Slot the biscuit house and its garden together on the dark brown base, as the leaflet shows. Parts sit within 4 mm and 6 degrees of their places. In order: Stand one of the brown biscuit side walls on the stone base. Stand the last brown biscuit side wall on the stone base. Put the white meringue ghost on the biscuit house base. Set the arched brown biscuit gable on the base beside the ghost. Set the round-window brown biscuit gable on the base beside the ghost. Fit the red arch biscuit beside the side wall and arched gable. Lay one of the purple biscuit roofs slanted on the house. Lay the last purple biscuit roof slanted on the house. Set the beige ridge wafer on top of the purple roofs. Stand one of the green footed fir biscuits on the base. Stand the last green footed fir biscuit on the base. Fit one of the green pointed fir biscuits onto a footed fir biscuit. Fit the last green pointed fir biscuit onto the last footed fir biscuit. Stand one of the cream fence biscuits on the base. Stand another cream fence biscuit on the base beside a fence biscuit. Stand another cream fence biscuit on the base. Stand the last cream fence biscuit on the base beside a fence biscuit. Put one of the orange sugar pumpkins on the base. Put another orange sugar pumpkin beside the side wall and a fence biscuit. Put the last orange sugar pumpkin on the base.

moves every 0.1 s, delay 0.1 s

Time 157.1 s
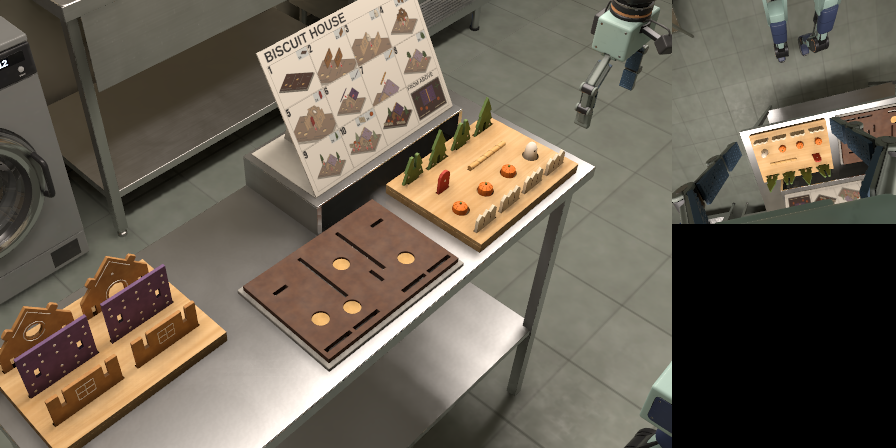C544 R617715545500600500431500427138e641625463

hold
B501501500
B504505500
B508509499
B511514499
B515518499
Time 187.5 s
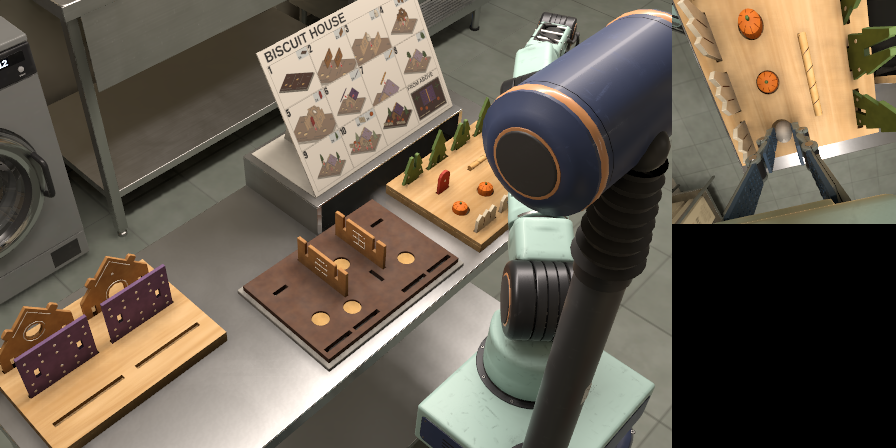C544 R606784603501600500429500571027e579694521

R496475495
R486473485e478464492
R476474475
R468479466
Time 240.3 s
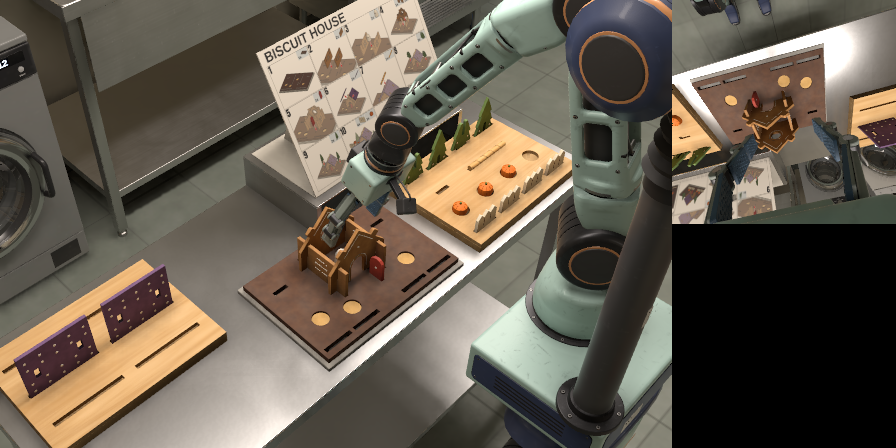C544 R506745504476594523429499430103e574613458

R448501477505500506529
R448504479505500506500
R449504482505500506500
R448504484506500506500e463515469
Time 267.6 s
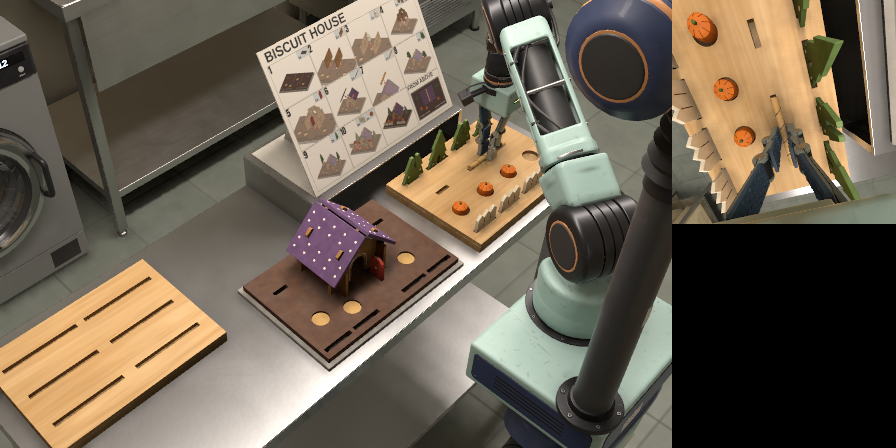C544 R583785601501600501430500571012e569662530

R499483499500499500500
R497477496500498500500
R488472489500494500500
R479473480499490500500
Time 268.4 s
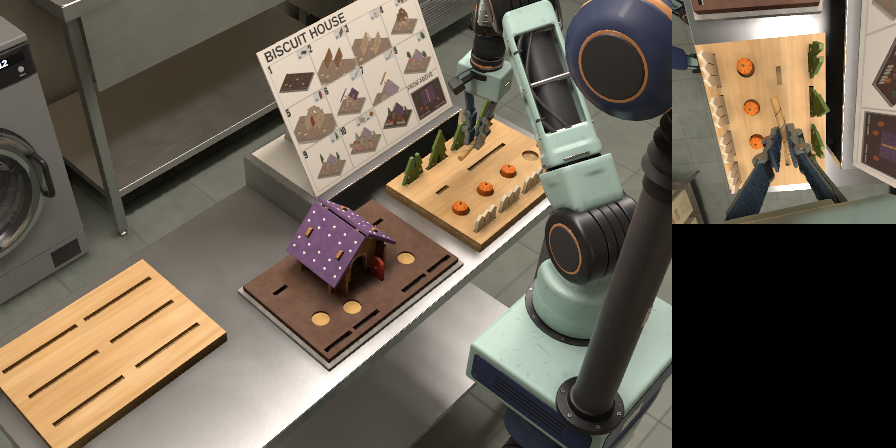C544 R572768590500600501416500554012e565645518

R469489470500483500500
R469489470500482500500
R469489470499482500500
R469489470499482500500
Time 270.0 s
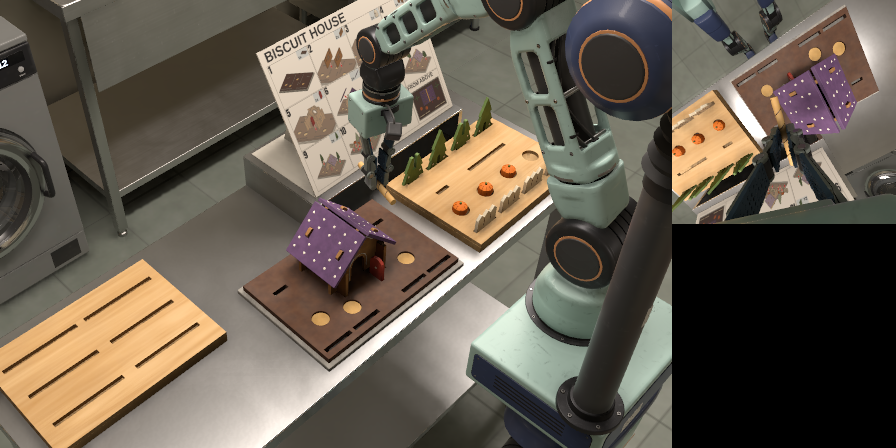C544 R518749537500600501413500450012e559622481

R472501473499486500500
R476508477500490500500
R484513484500494500500
R493513493e490505500
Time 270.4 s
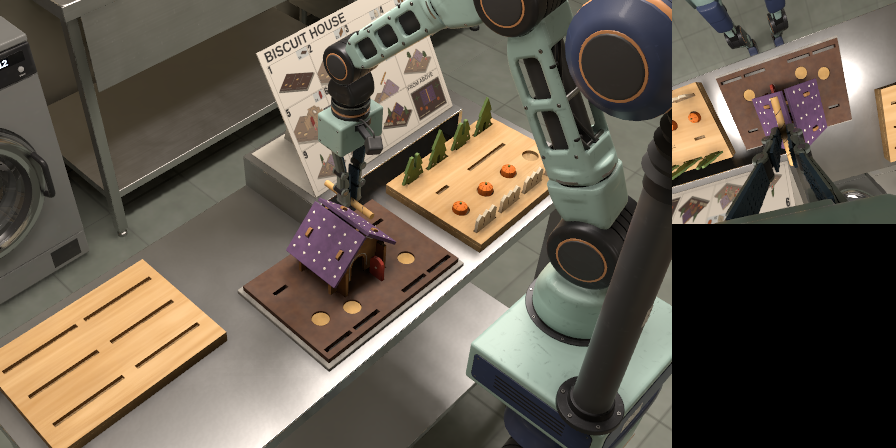C544 R505749525500600501426501433012e556622478

R498509499
R499505500499500501500
R500502500
hold
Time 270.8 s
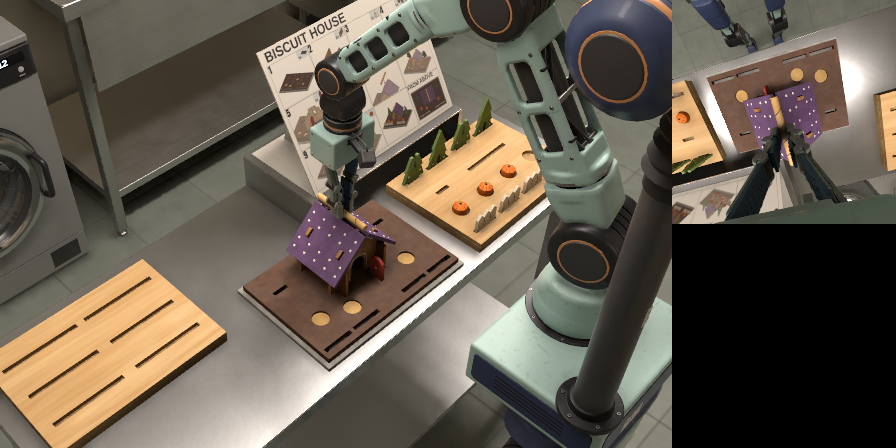C544 R503753523500600500427500431012e553624478

hold
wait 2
R500501500
R500502499501500500500
R500504499
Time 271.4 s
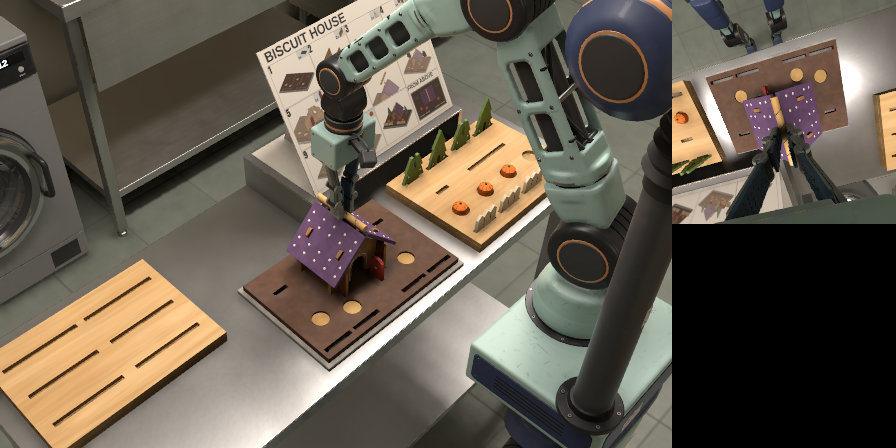C544 R504753523499600500427500431012e553624478

R500504500
R500504500500500501500
R500503500
hold
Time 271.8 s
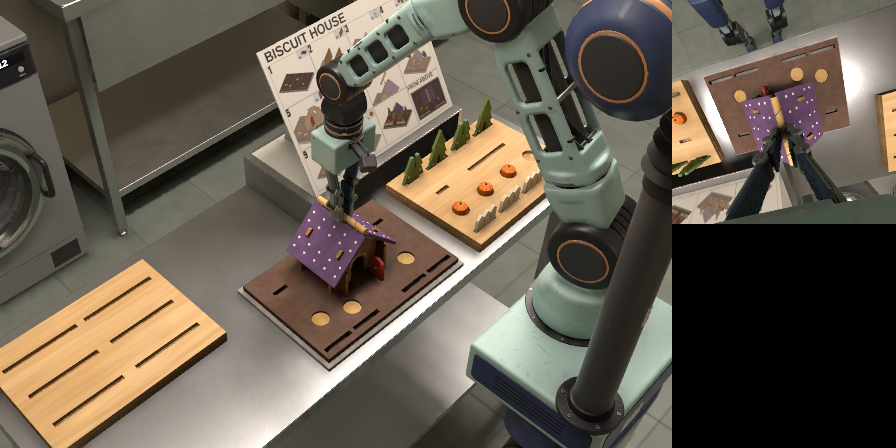C544 R504755523499600501427500431012e552624478

hold
hold
R500500500500500500508
hold
hold
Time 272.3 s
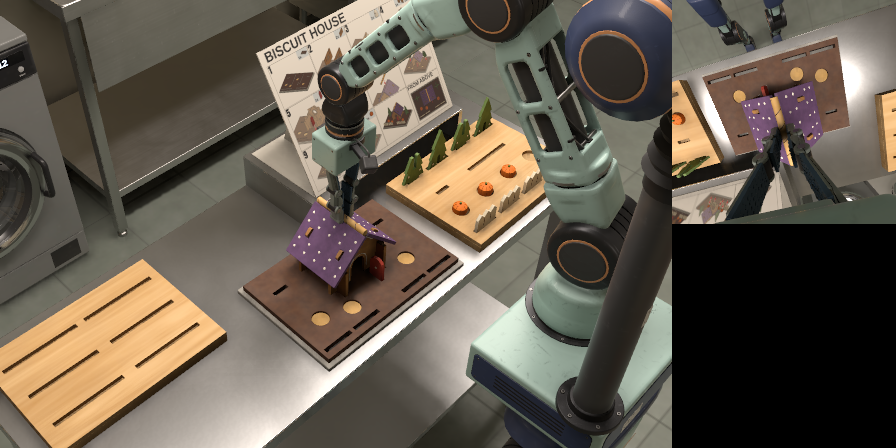C544 R504755523499600501427500431012e552624479

hold
hold
hold
R500496500
R501491500
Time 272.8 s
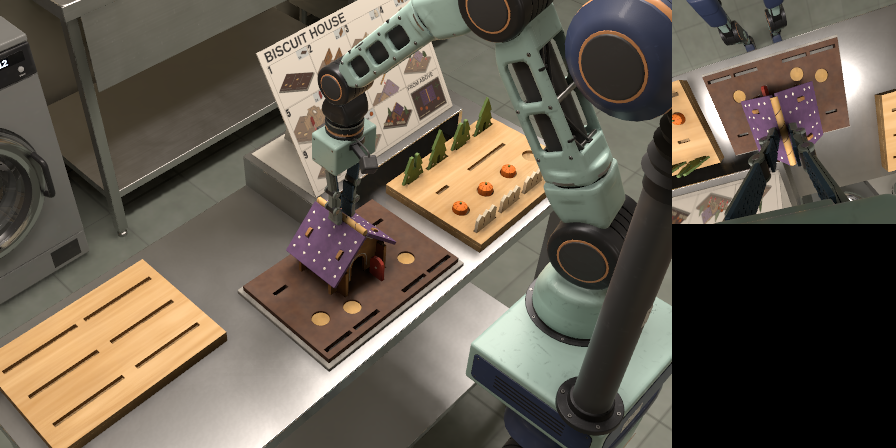C544 R504755523499600501427500431020e552624479

R503485503500502500500
R505481508500504500506
R509484516500510500500
R514491522500515499500
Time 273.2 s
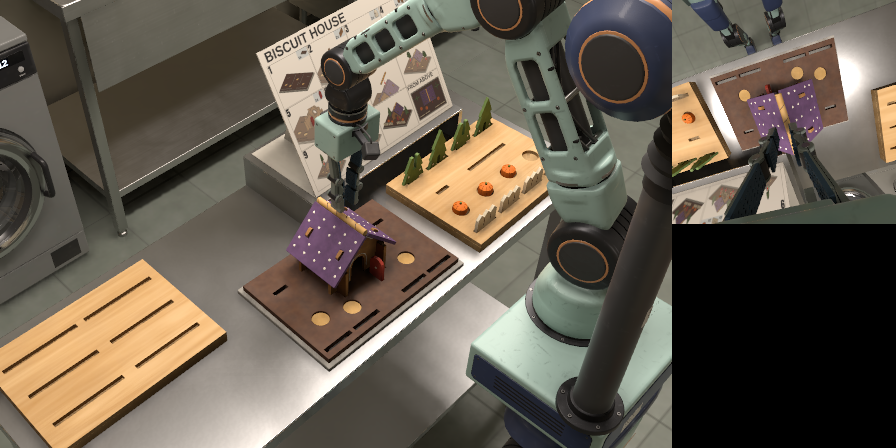C544 R505748525498600501424499435023e555622477

R516498524500517499500
R516502524500518500500
R516503524500518500500
R515504524500518500500
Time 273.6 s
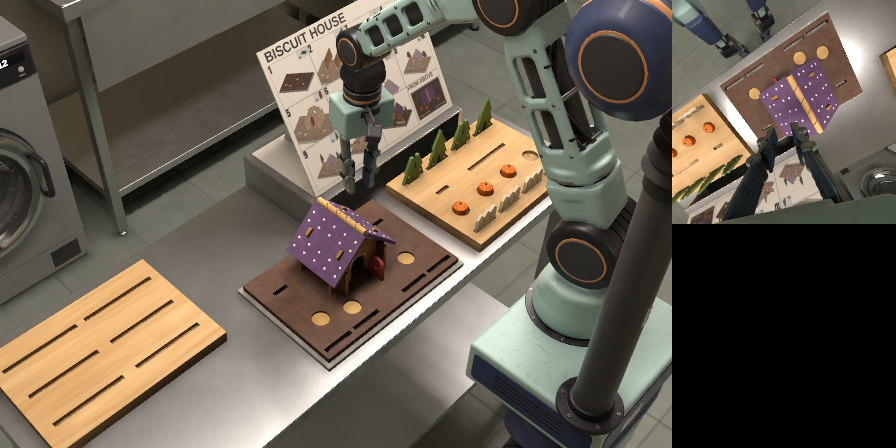C544 R512747536499600501410500457026e556623479

R515505524500518500500
R515505524500518500500
R516505524500518500500
R515505524500518500500
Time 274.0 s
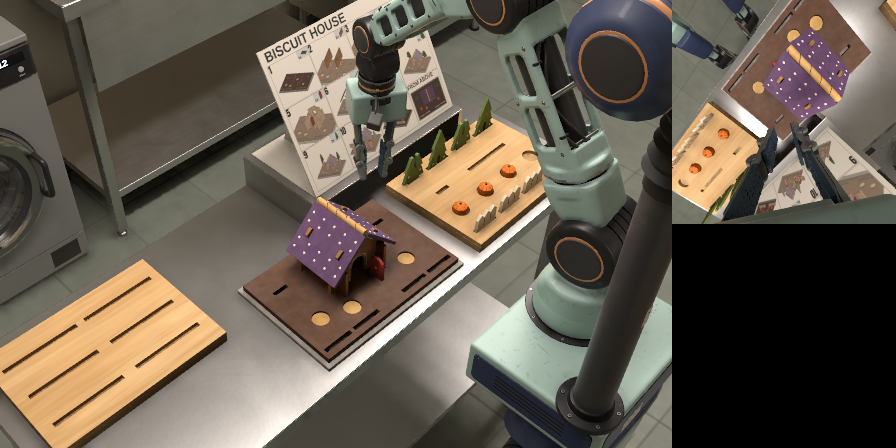C544 R519749546500600501401500484026e555625484

R515505524500518500500
R515504524501518500500
R516505524501518500500
R516505524500518500500
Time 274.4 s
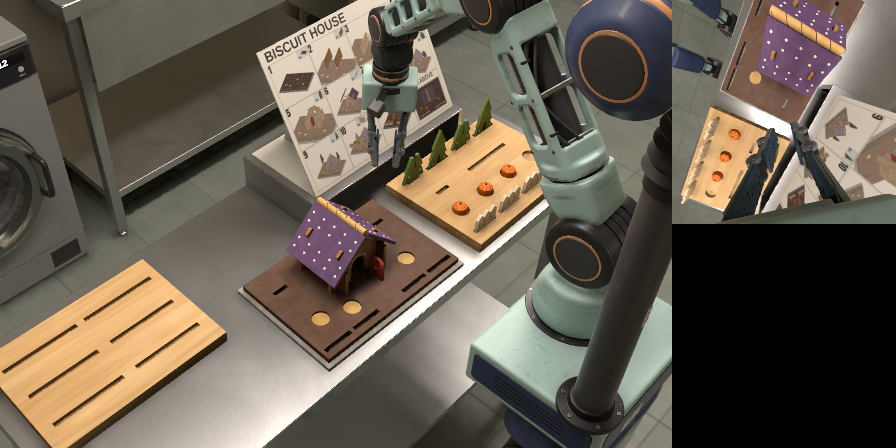C544 R525751557500600501401500511026e553628490

R515505524500518500500
R515505524500518500500
R515505523500518500500
R515506524501518500500
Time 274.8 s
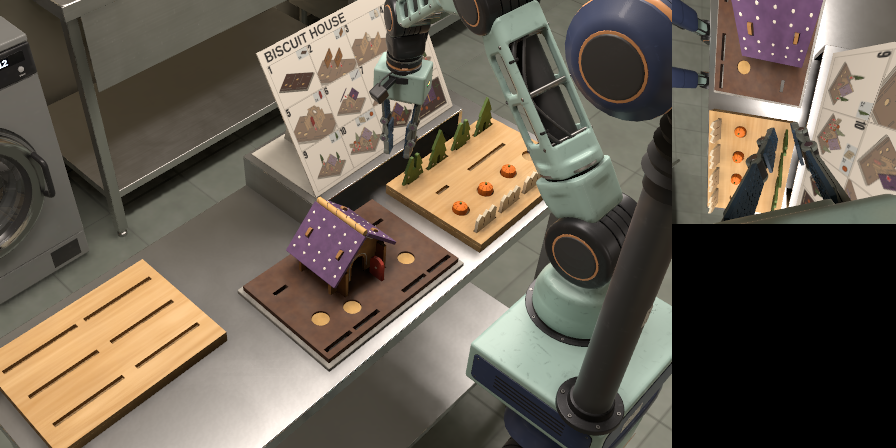C544 R532753568500600501408500538026e552633496

R515508524501518500500
R515511523500518500500
R514516521500517500500
R511519518501515500500
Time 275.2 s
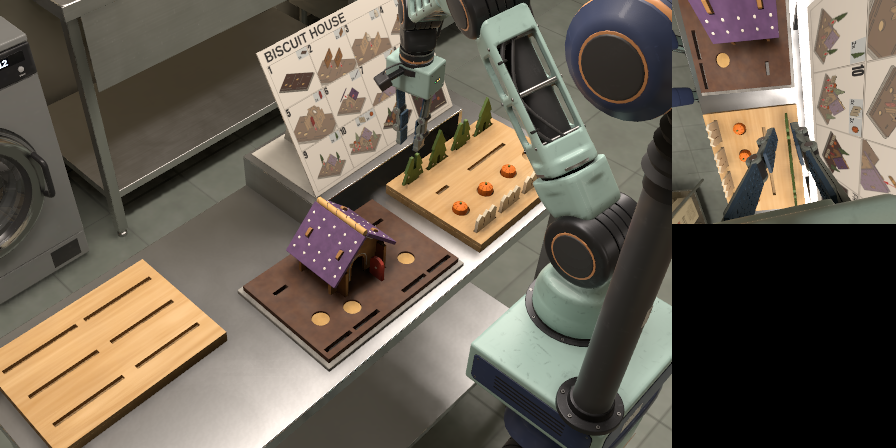C544 R538758578501600500421500562026e551638503

R508518512501510500500
R504515506
R501510502
R500505500
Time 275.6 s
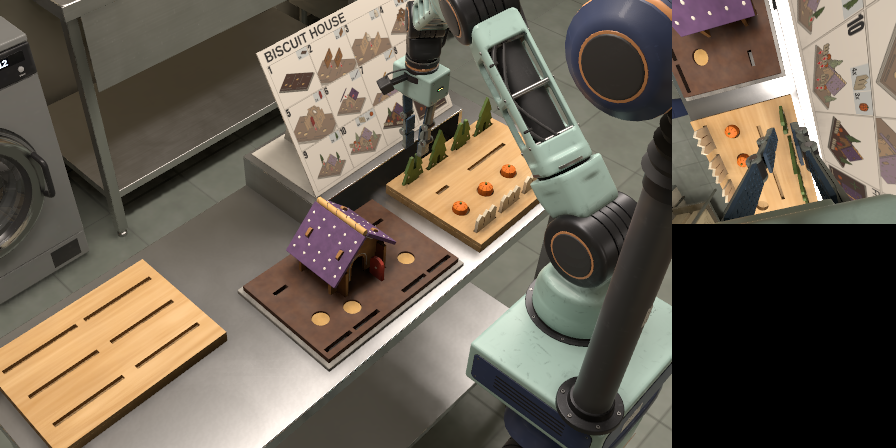C544 R541765582501600501429500571026e550645509

hold
hold
R500500500
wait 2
R500506500500501500500
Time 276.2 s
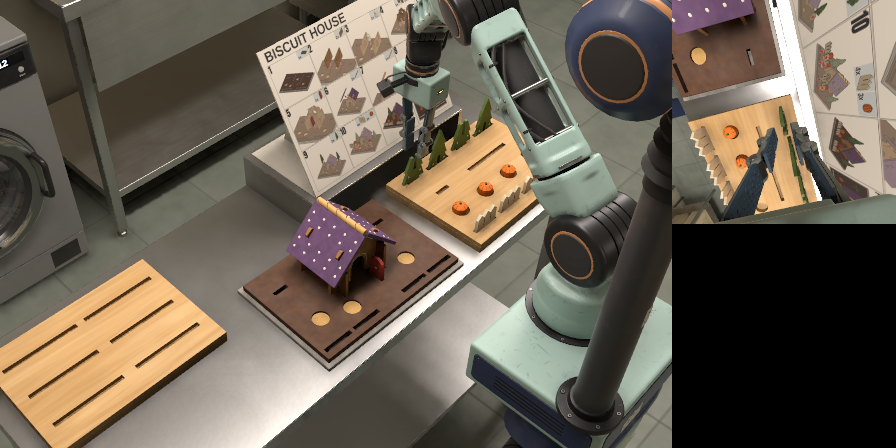C544 R541766582501600501429500571026e550645509

R500513500
R500517501
R500517501
R500512500
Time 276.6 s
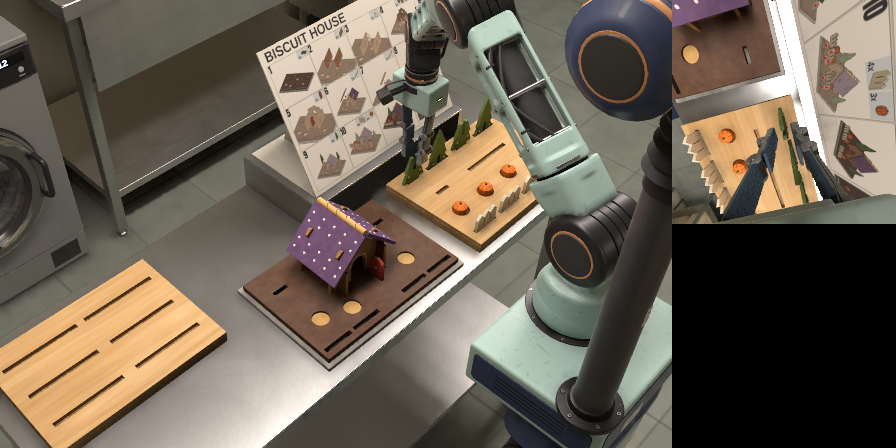C544 R542771582501600501430500571026e549647511

R499505500
R500501499
R500500499500500500482
R500500500
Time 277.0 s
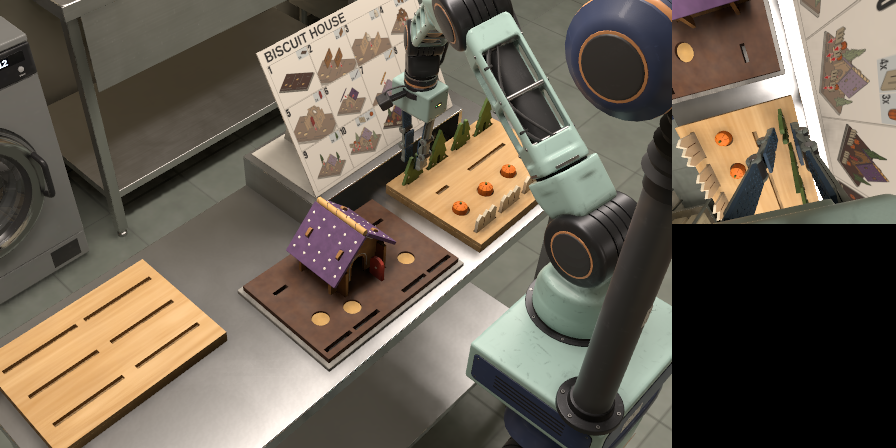C544 R542774582501600501430500571026e548649512

hold
hold
hold
hold
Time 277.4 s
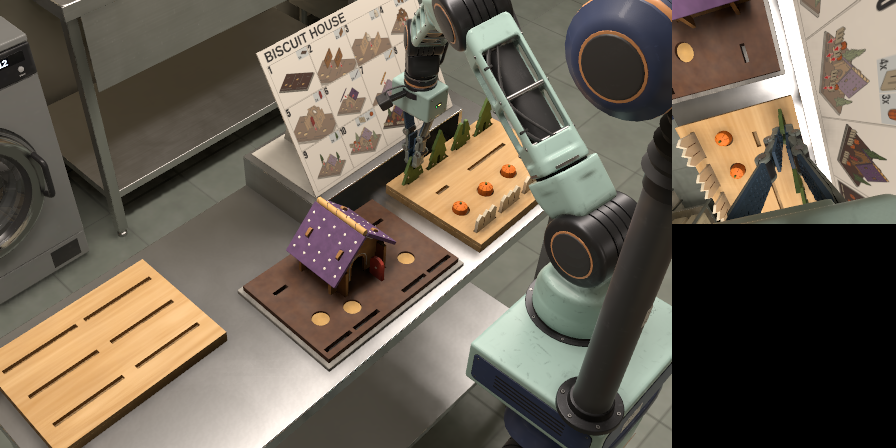C544 R542774582501600501430500571007e548649512

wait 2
R500496500
R500490500
R499480499
R497471497
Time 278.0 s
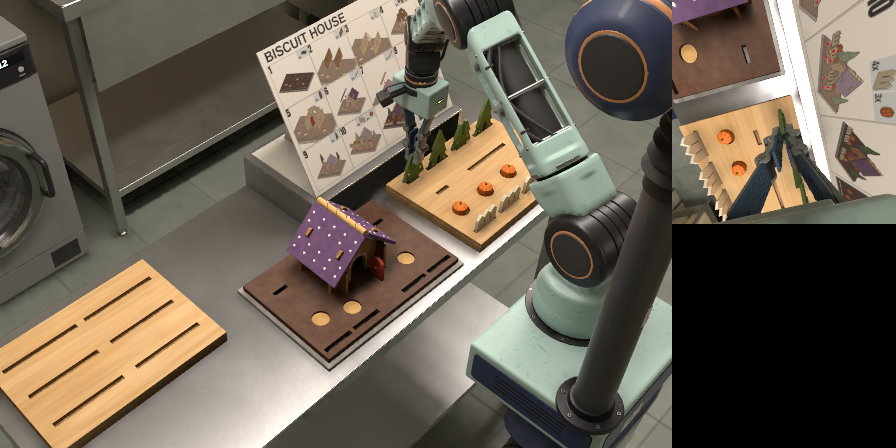C544 R542771582501600501430500571007e549648512

R491463489
R484459481
R477462473
R472468468
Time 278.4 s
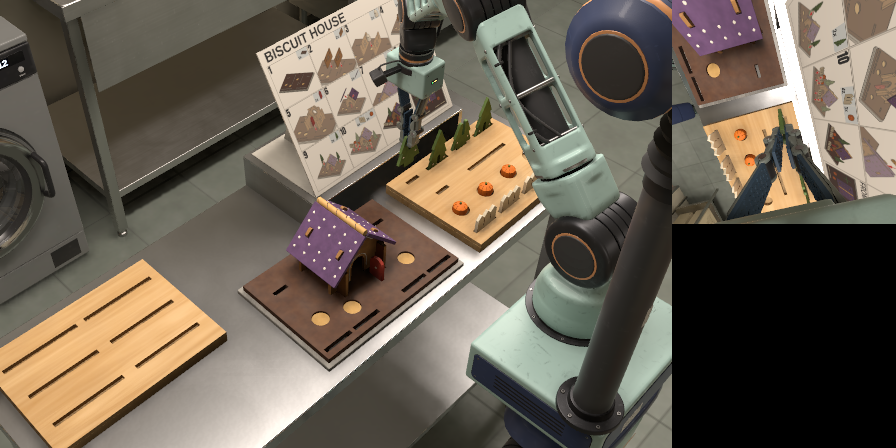C544 R536754576500600502430499571007e550639503

R469474464
R467478463
R466481462
R466484461
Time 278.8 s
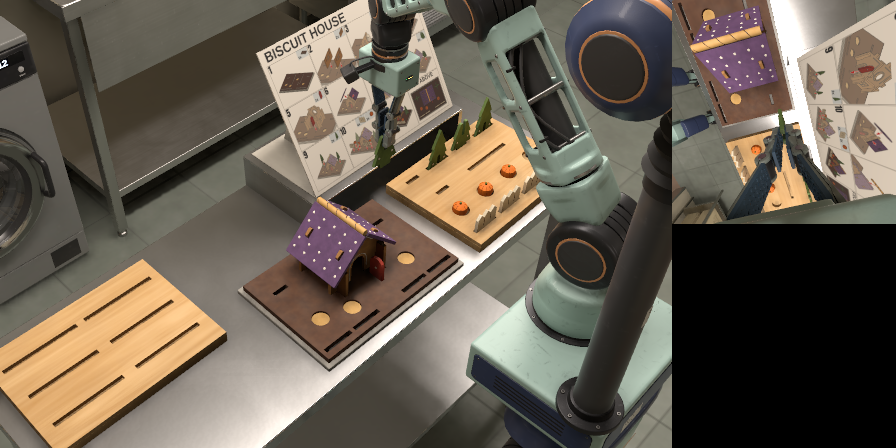C544 R522743561501600502430499571007e549630489

R466486460
R465486461499501500500
R465488460e495495476
R464490460
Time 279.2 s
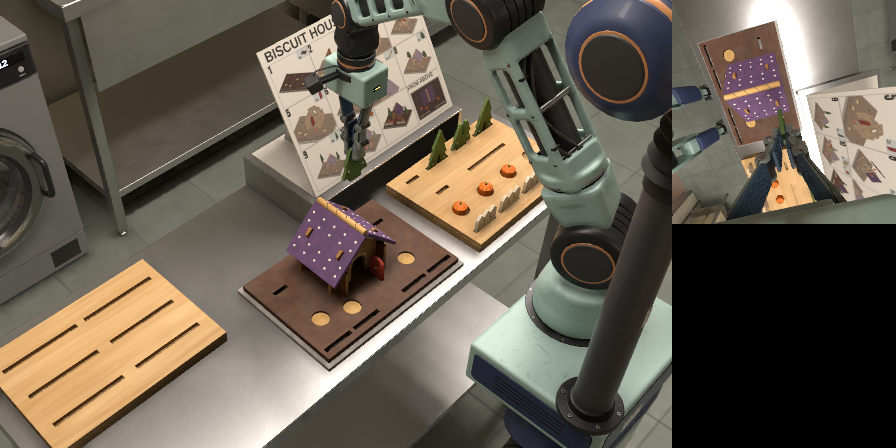C544 R507737543501600501431499572007e548626477

R464494459
R465498460
R464506460
R465514461
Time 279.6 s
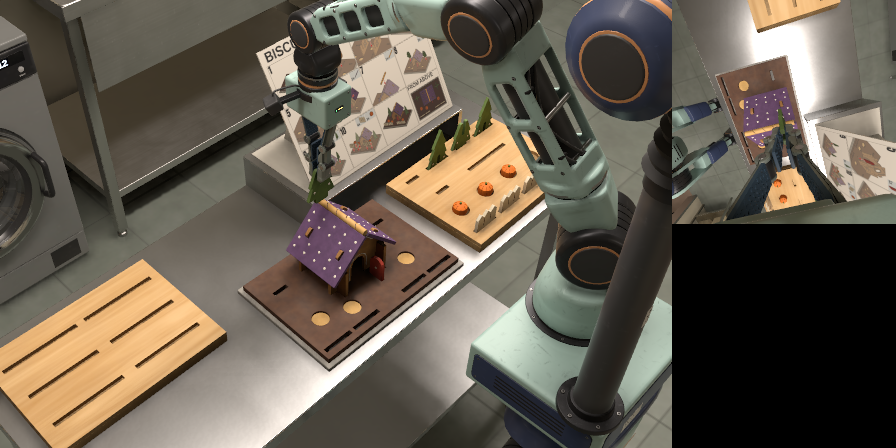C544 R492735525501600501431500572007e546624468

R469523466
R474531471
R480540477
R485546483500501501500
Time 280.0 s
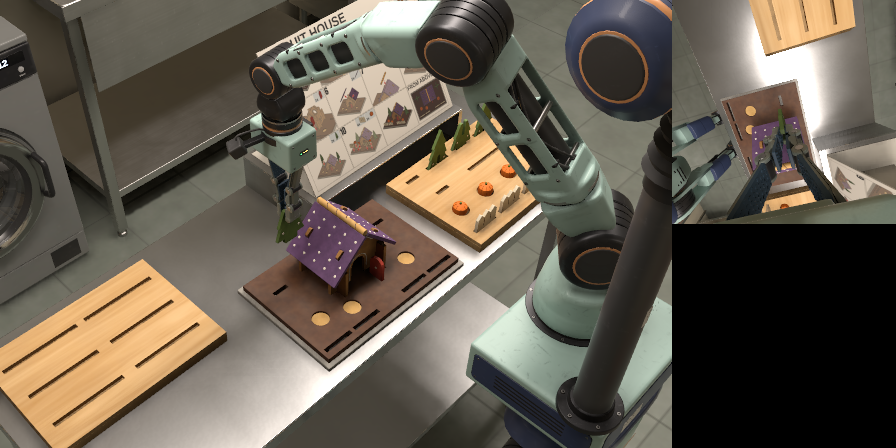C544 R479746511501600501430500572007e538629463

R490548489
R494545494
R497534497
R499521499
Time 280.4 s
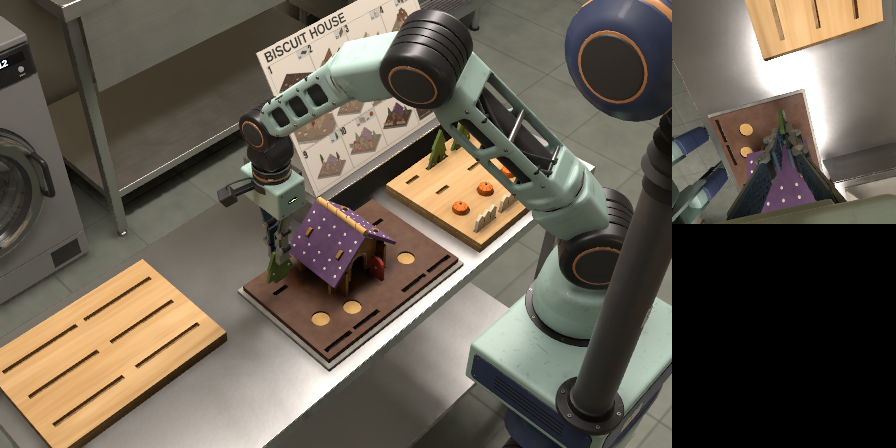C544 R475766506501600501431500573007e528637463

R500511500
R500505500
R500502500
hold
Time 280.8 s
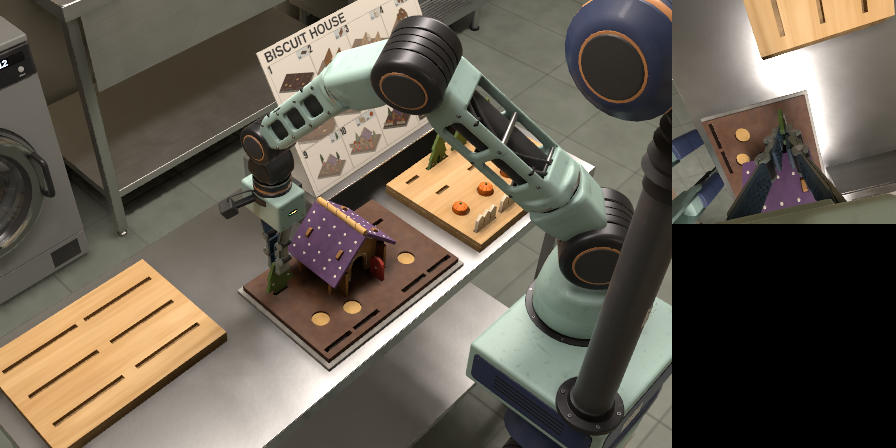C544 R475771506500600501431499572007e525640464

hold
R500500501
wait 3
R500501500
R500502500501501500500
R500503500
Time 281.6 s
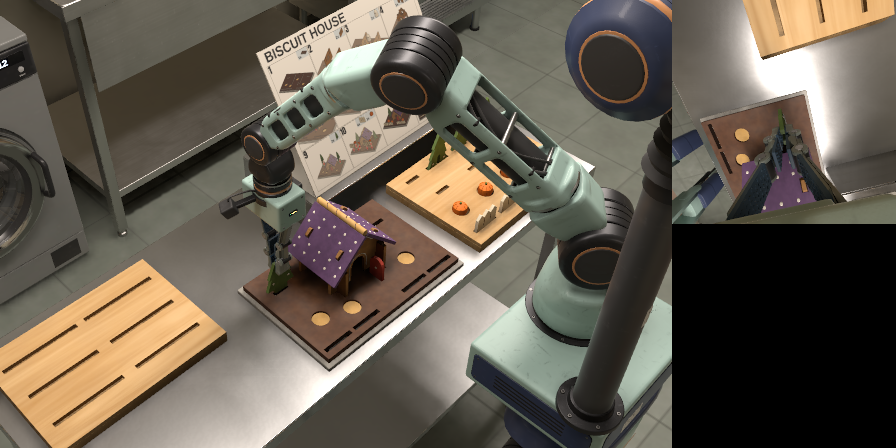C544 R475771506500600501431499572007e525640465

R501504500
R501505500
R500505500
R500505500
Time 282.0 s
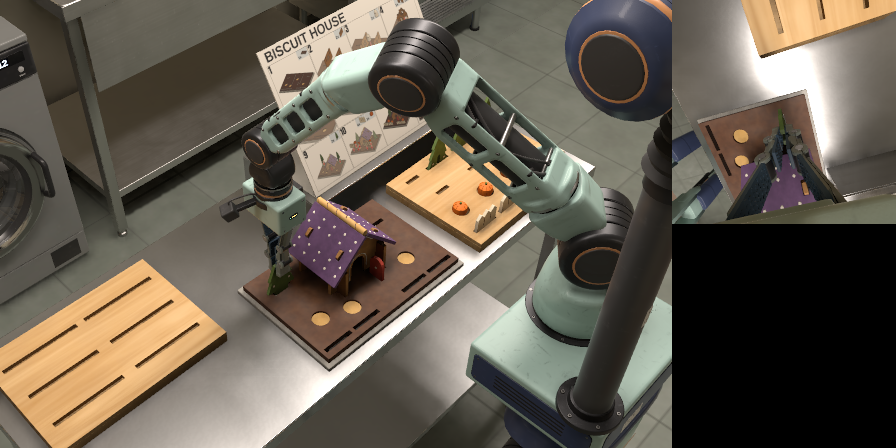C544 R475773506500600502432499573007e524641464

R500505500
R500504500
R500503500
hold
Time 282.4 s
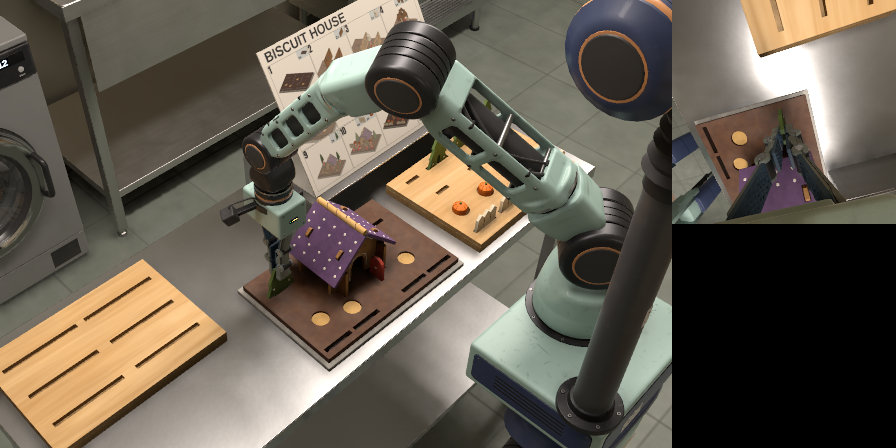C544 R475775506500600502432499573007e523642465

R500500500
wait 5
R500500500500500500510
hold
hold
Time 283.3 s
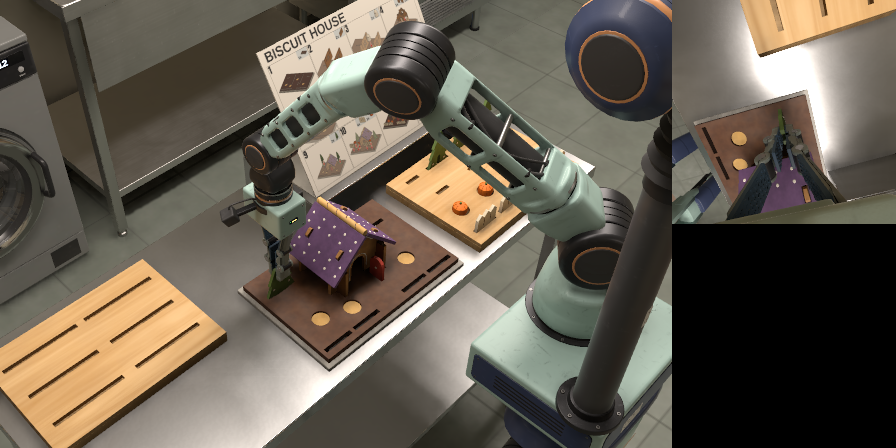C544 R475775506500600502432499573011e523642465

hold
hold
hold
R500496500
R500490500
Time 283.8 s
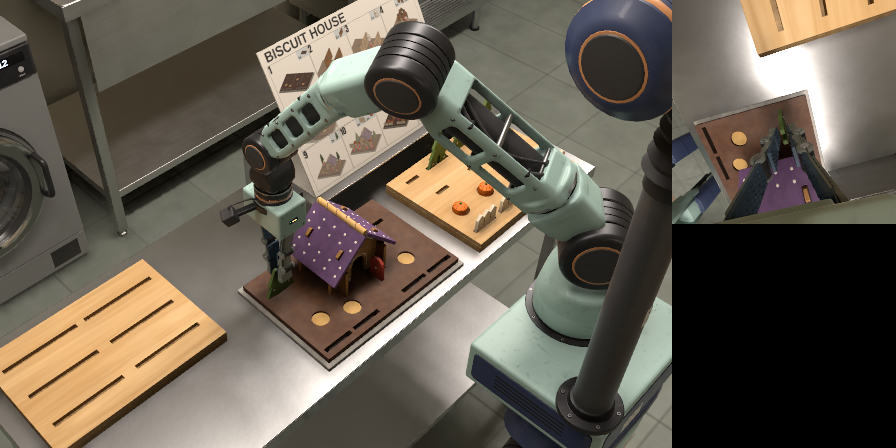C544 R475775506500600502432499573017e523642465

R500482500
R501473502500500500509
R507464507
R513460514
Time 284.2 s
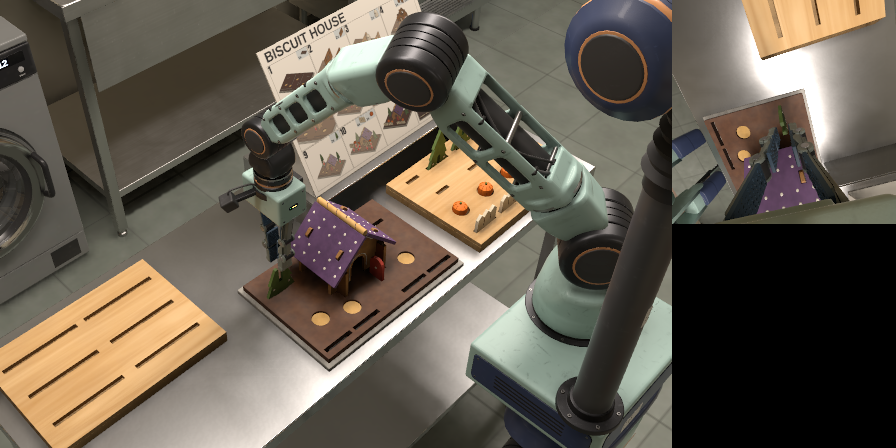C544 R476766507500600502432498573023e527638464

R522464523
R528471530
R532480536
R534487537499499499500
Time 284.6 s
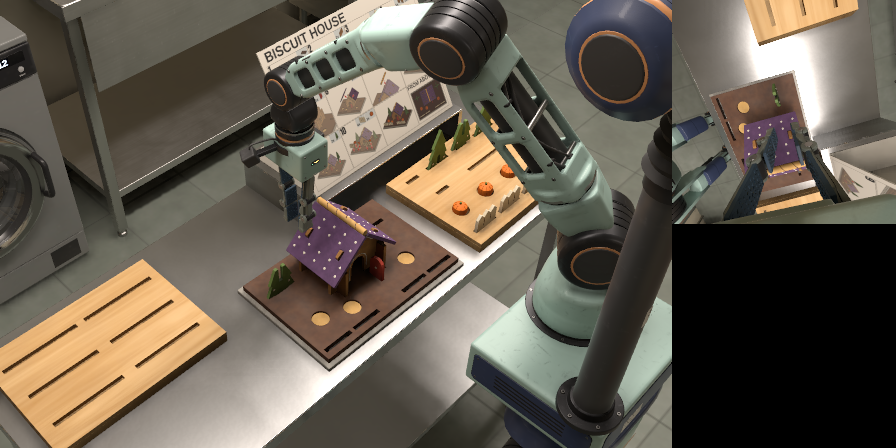C544 R486751518500600502432498573026e537630465

R535493538
R536496539
R536499539
R536500540
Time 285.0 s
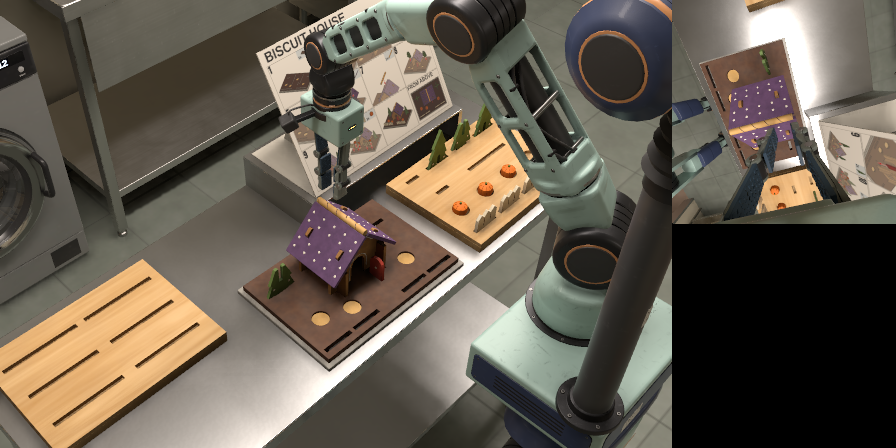C544 R501748535500600501431500572026e543628473

R535502539
R536504539501499500500
R535505539
R535505539
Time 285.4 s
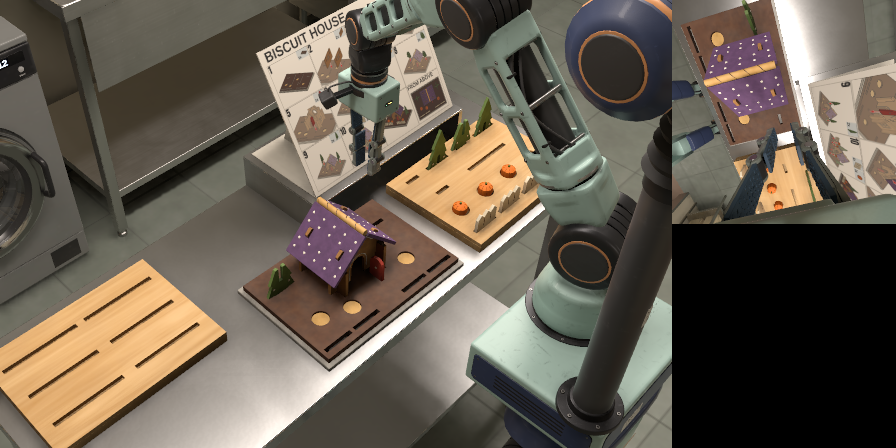C544 R517749552500600501430499572026e546629483

R535505539
R535505539
R536505539500500500500
R536505539
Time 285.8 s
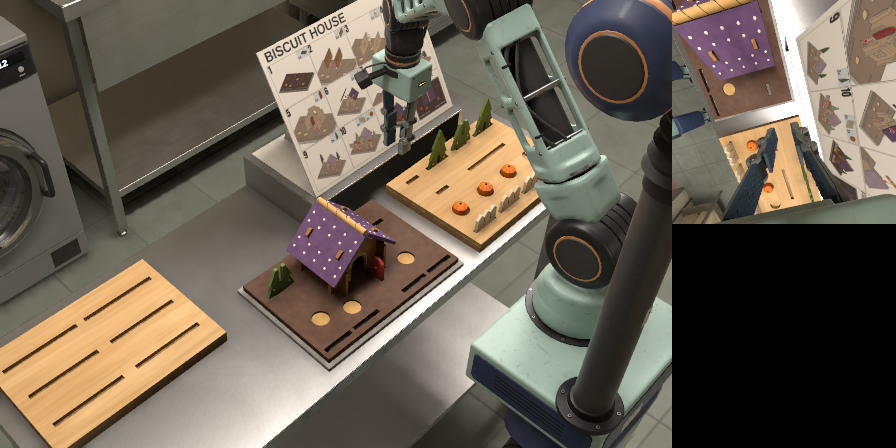C544 R532751570501600501430500572026e549633495

R535504539
R535504539
R535505539501499500500
R536506539
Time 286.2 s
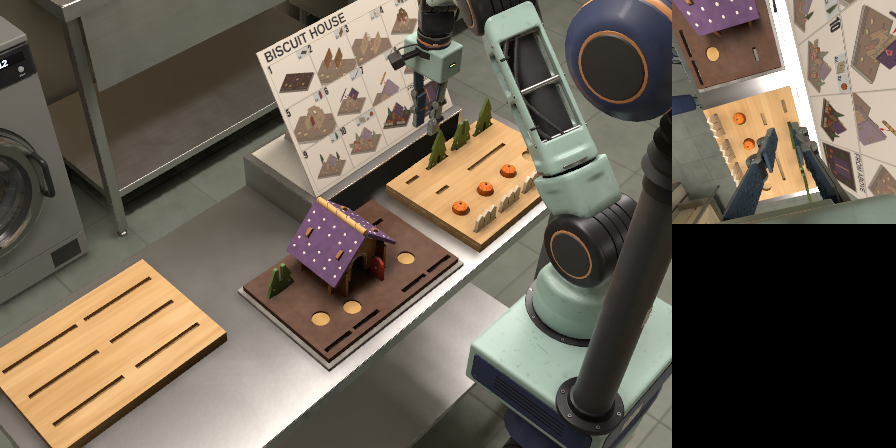C544 R548753587500600500430500571026e554640507

R536506539
R535508539
R531515534
R527520529
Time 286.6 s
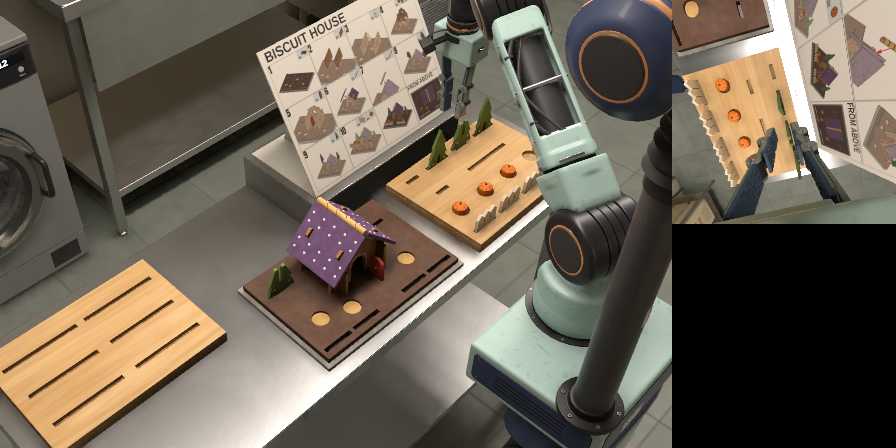C544 R563757604500600500429500571026e562650521

R516520518
R507518508
R501512503
R500506501
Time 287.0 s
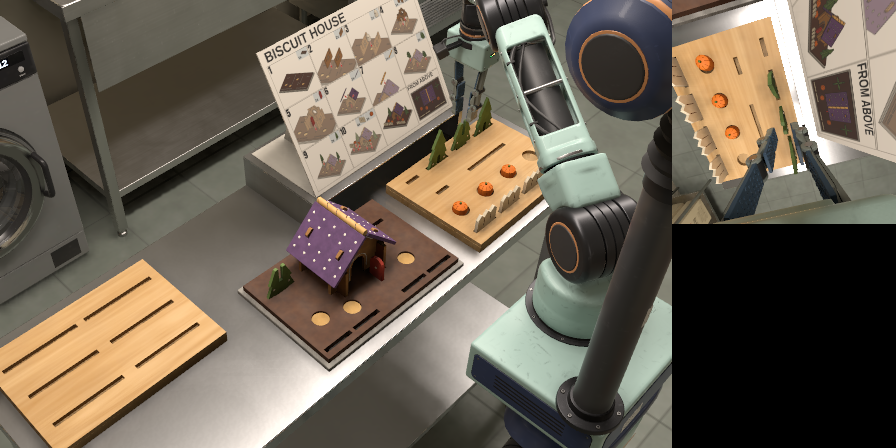C544 R569765610500600500429500571026e566660529

hold
hold
hold
hold
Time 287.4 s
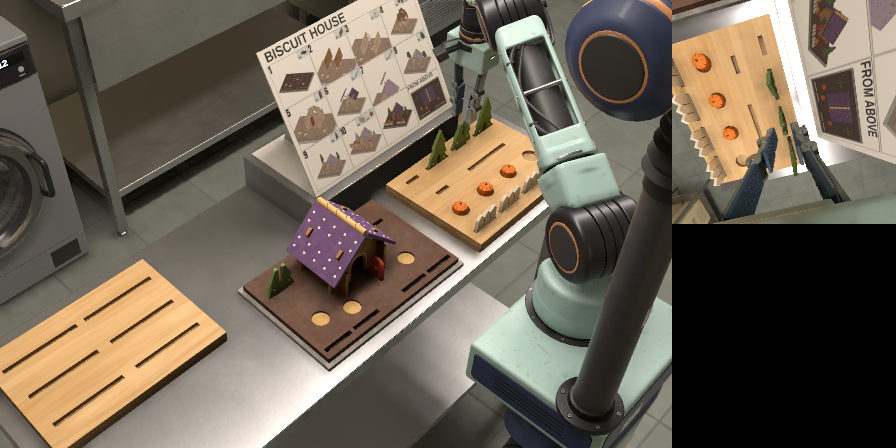C544 R569766611500600501429500571026e566661529

hold
R500506500
R500512500
R500517500
R500517500
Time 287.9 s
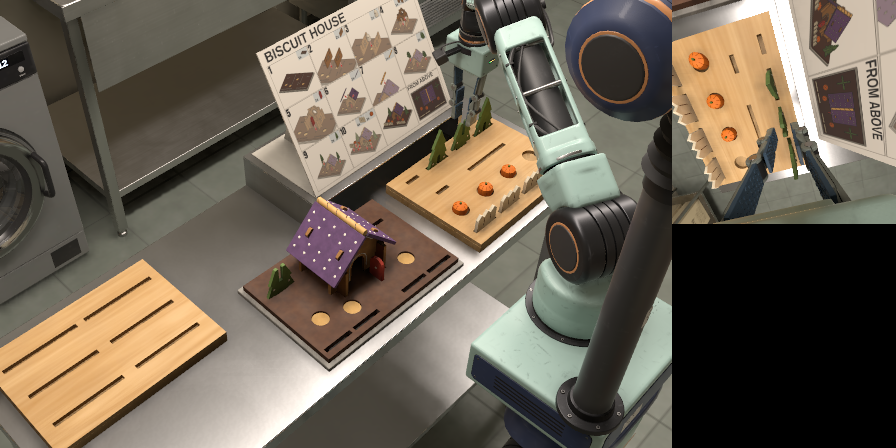C544 R569769611500600501429500571026e566662529

R500511500500499499500
R500505500
R500502500500500500500
hold
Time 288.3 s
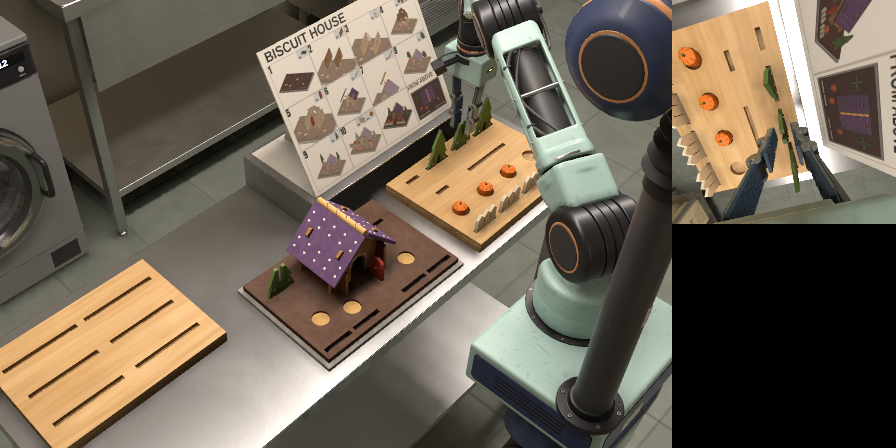C544 R569774611501600501429501570026e565665531

R500500500
R499499500500500500482
hold
hold
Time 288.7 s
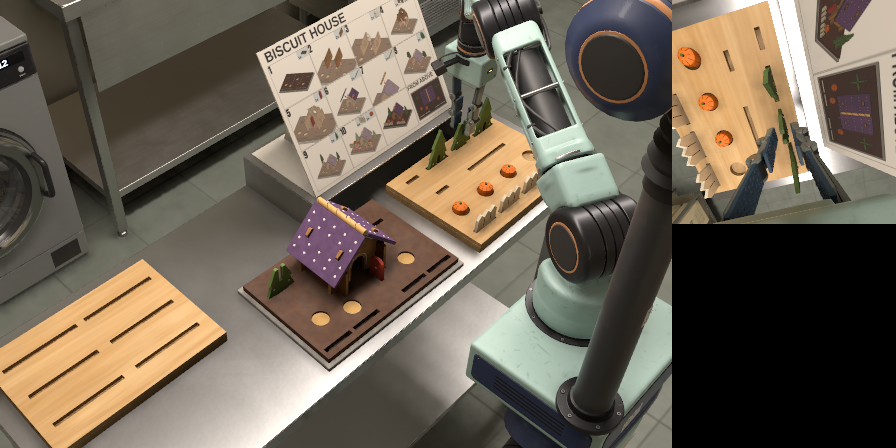C544 R569774611501600501429500571026e565665531

hold
hold
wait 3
R500496500
R500491500
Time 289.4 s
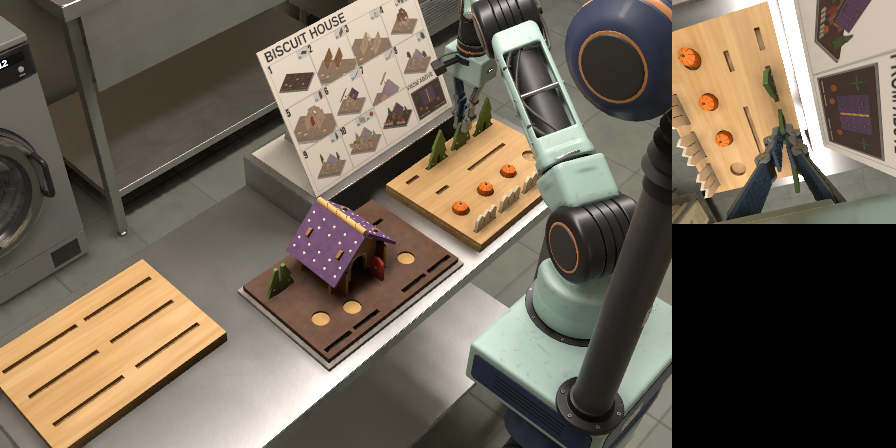C544 R569774611501600501429500570007e565665531

R500482500
R500474499
R498463497
R495457492
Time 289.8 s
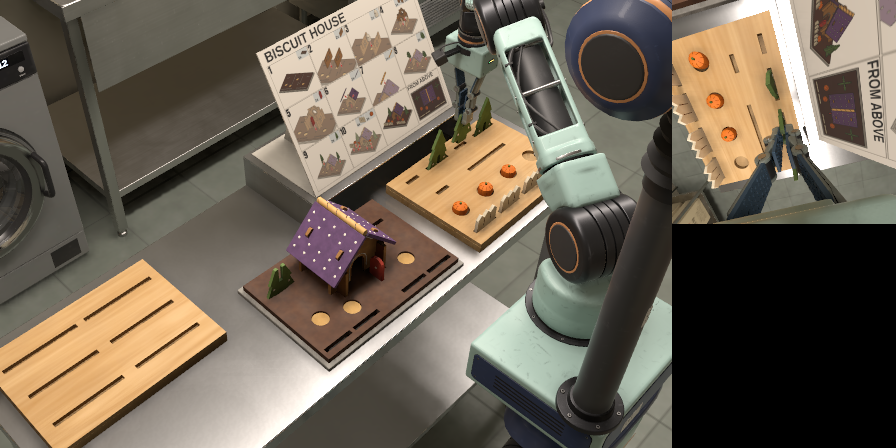C544 R569766611501600501429500570007e566661529

R491459487
R486466482
R481474477
R476482472500501500500
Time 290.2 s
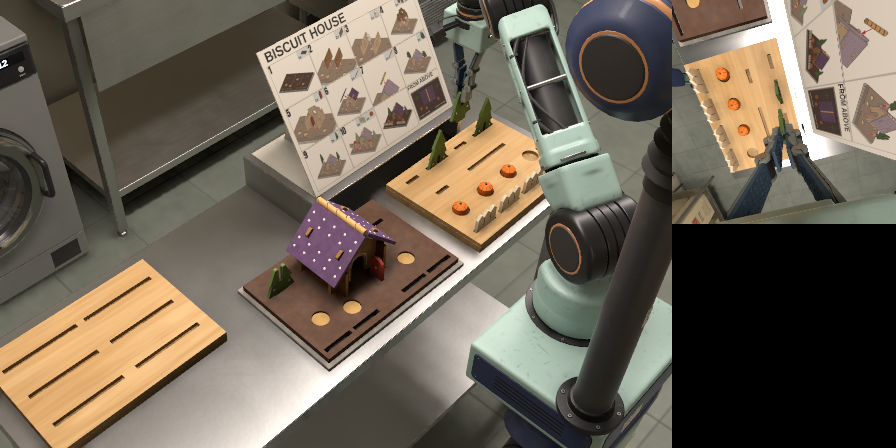C544 R565749605501600501429500571007e564650521

R473492466
R470500463
R468507461
R468512461
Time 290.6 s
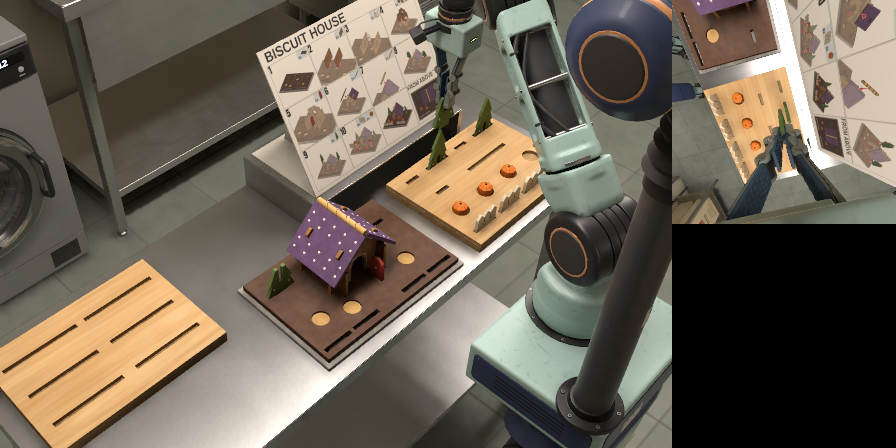C544 R554745591501600502430499571007e559639509

R468515461499501500500e483491478
R469517462
R469518462
R469518462
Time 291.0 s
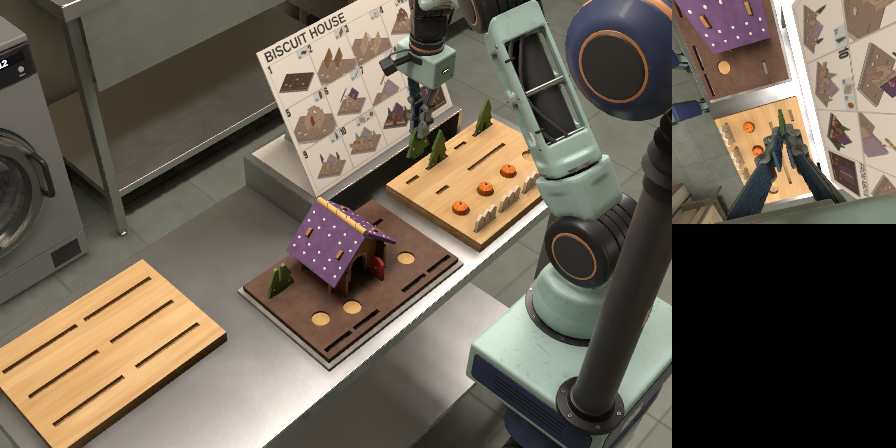C544 R540751574501600502431499572007e552634499

R469519462
R470522464
R475526470499501500500
R481528476
